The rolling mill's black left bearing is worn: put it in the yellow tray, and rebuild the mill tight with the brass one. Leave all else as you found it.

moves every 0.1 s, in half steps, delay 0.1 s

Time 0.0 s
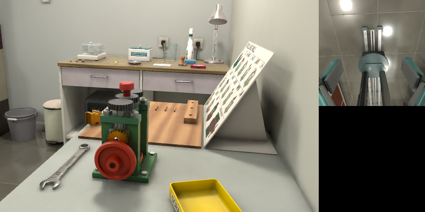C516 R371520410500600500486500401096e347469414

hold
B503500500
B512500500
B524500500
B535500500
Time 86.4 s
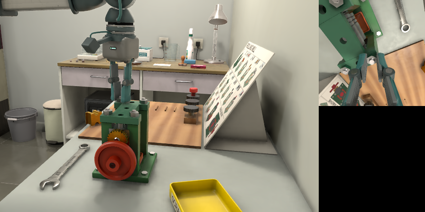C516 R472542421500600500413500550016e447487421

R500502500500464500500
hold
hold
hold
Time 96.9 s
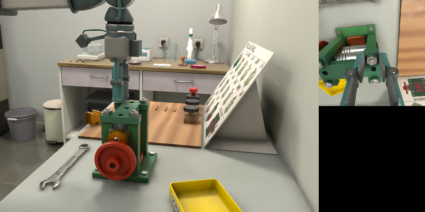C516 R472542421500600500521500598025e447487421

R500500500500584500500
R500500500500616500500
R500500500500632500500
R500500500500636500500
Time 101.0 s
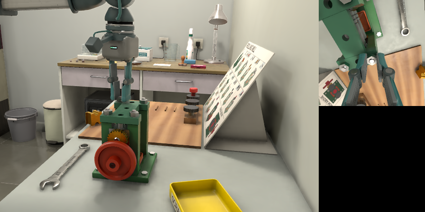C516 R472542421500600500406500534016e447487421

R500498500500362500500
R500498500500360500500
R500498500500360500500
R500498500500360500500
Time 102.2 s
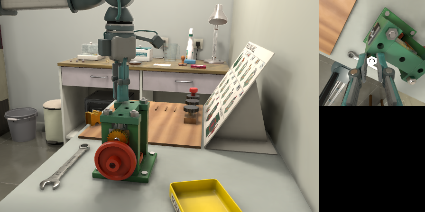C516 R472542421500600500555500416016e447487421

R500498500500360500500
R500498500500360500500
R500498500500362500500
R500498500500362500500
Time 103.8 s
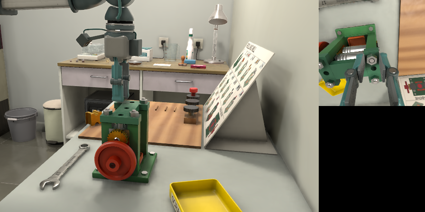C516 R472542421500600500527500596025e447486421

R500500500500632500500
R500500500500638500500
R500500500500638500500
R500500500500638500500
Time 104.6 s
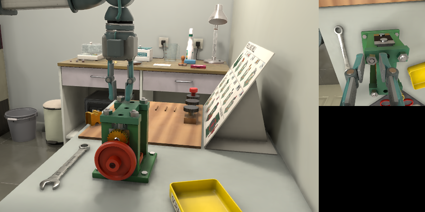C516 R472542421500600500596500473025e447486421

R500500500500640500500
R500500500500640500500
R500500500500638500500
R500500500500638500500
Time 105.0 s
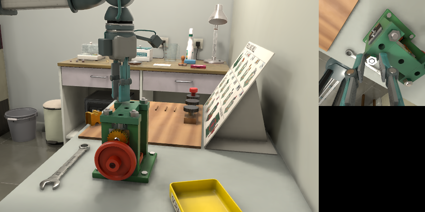C516 R472542421500600500545500411025e447486421

R500500500500638500500
R500500500500640500500
R500500500500640500500
R500500500500640500500
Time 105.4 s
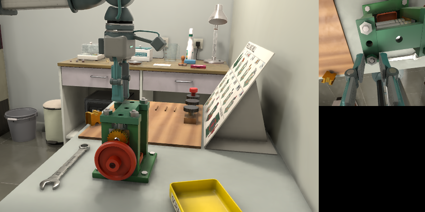C516 R472542421500600500464500407025e447486421

R500500500500640500500
R500500500500640500500
R500500500500640500500
R500500500500640500500
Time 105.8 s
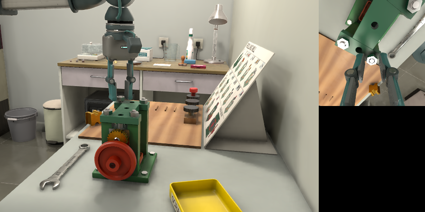C516 R472542421500600500407500464025e447486421

R500500500500636500500
R500500500500622500500
R500500500500602500500
R500500500500566500500
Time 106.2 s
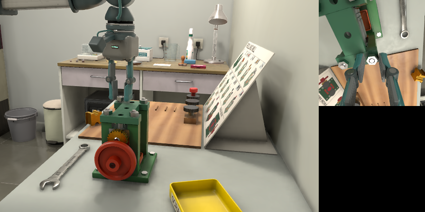C516 R472542421500600500409500543025e447486421

R500500500500534500500
hold
R500500500500502498475
hold
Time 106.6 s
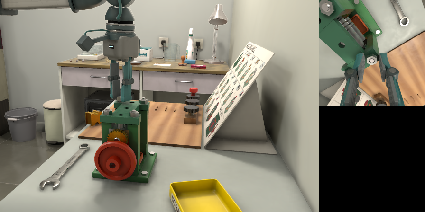C516 R472542421500600500426500567025e447486421

hold
hold
hold
hold
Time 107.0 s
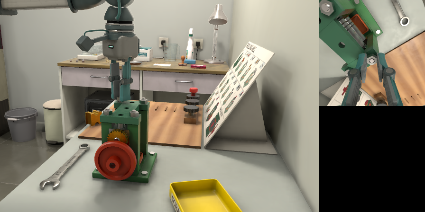C516 R472542421500600500426500567017e447486421

hold
hold
R500500500500458502500
R500500500500416502500
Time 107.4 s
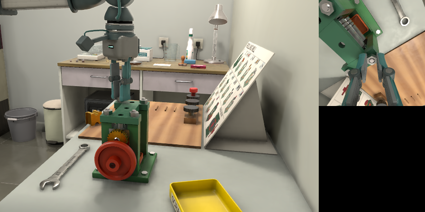C516 R472542421500600500425500566016e447486421

R500500500500382500500
R500500500500368500500
R500500500500362500500
R500500500500360500500
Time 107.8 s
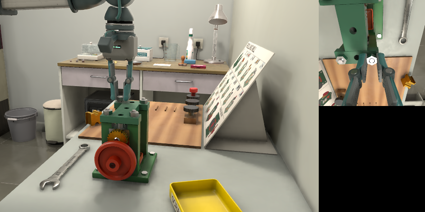C516 R472542421500600500400500504016e447486421

R500500500500360500500
R500500500500362500500
R500500500500362500500
R500500500500360500500
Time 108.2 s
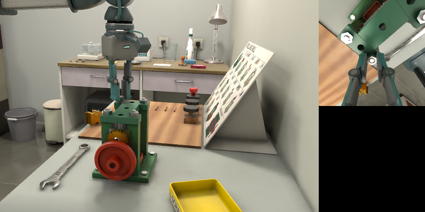C516 R472542421500600500430500429016e447486421

R500500500500360500500
R500500500500360500500
R500500500500360500500
R500500500500360500500
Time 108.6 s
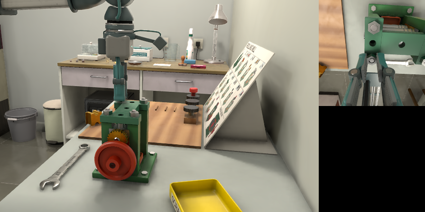C516 R472541421500600500506500400016e447486421

R500500500500360500500
R500500500500362500500
R500500500500362500500
R500500500500360500500
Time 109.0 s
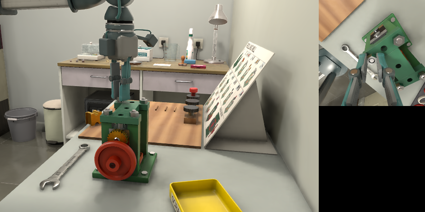C516 R472541421500600500578500437016e447486421

R500500500500360500500
R500500500500360500500
R500500500500360500500
R500500500500360500500
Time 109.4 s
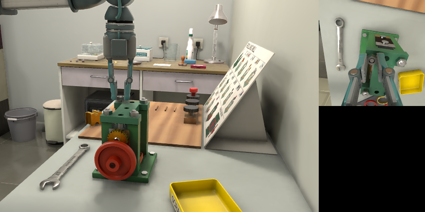C516 R472541421500600500599500515016e447486421

R500500500500360500500
R500500500500364500500
R500500500500378500500
R500500500500398500510
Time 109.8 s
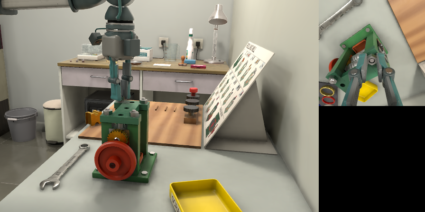C516 R472541421500600500556500583016e447486421

R500500500500434500509
R500500500500466500500
hold
R500500500500504500500
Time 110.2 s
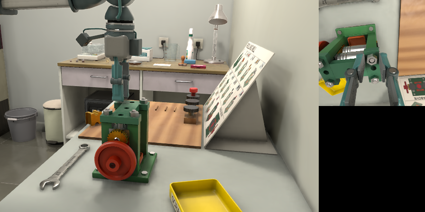C516 R472541421500600500521500598025e447486421

R500500500500542500500
R500500500500584500500
R500500500500616500500
R500500500500630500500
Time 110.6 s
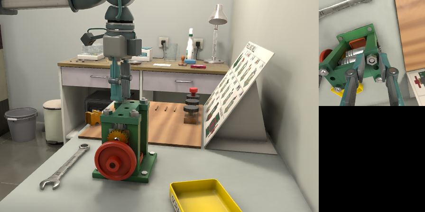C516 R472541421500600500549500587025e447486421

R500500500500636500500
R500500500500640500500
R500500500500640500500
R500500500500640500500
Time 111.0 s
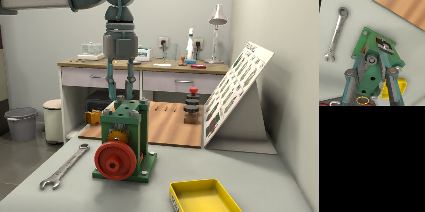C516 R472541421500600500597500525025e447486421

R500500500500640500500
R500500500500640500500
R500500500500638500500
R500500500500638500500
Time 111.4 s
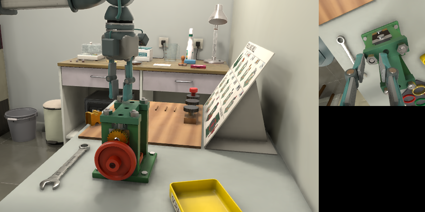C516 R472541421500600500583500445025e447486421

R500500500500640500500
R500500500500640500500
R500500500500640500500
R500500500500640500500
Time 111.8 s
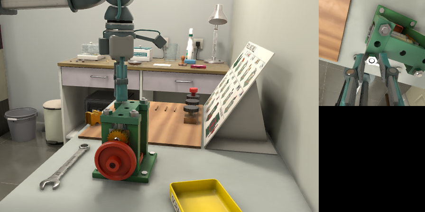C516 R472541421500600500515500401025e447486421

R500500500500640500500
R500500500500640500500
R500500500500638500500
R500500500500638500500
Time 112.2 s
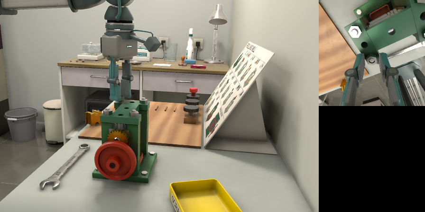C516 R472541421500600500437500423025e447486421

R500500500500640500500
R500500500500640500500
R500500500500640500500
R500500500500636500500
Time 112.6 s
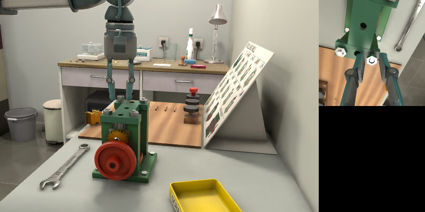C516 R472541421500600500400500495025e447486421

R500500500500622500500
R500500500500602500500
R500500500500566500500
R500500500500534500500
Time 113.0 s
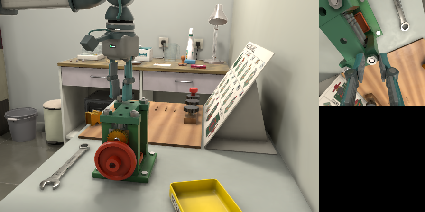C516 R472541421500600500420500560025e447486421

hold
R500500500500502500475
hold
hold
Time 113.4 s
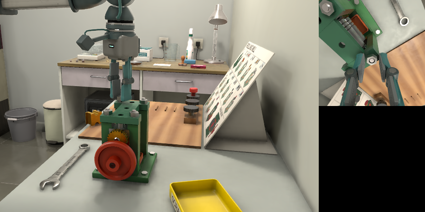C516 R472541421500600500426500567023e447486421

hold
hold
hold
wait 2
R500500500500462500500
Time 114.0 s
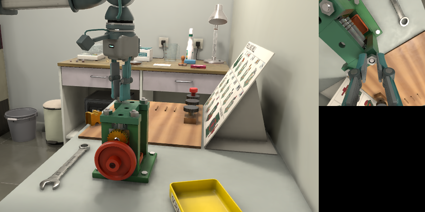C516 R472541421500600500426500567016e447486421

R500498500500422500500
R500498500500390500500
R500498500500378500500
R500498500500372500500
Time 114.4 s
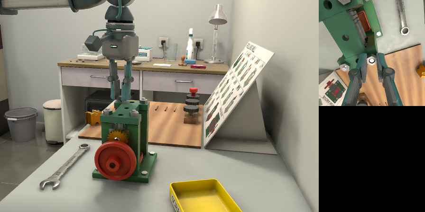C516 R472541421500600500407500536016e447486421

R500498500500370500500
R500498500500370500500
R500498500500370500500
R500498500500370500500
